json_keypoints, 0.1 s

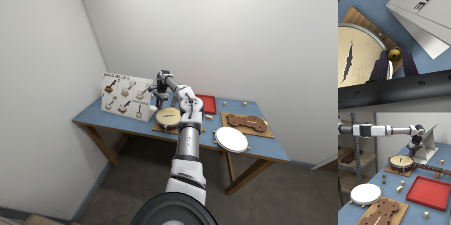R 885 142 91, -19 18 -97, 70 71 0, 26. Base. Camera 254 8 598, 75 7 -66, 9 -100 0
{"arm": {"points": [906.9, 120.4, 206.8, 868.4, 125.9, 91.0, 901.0, 158.7, 90.9]}, "base": [0.0, 0.0, 0.000]}

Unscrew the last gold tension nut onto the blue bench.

{"arm": {"points": [906.2, 120.9, 207.8, 864.6, 122.8, 91.7, 905.1, 163.2, 91.9]}, "base": [-0.1, -0.1, 0.000]}
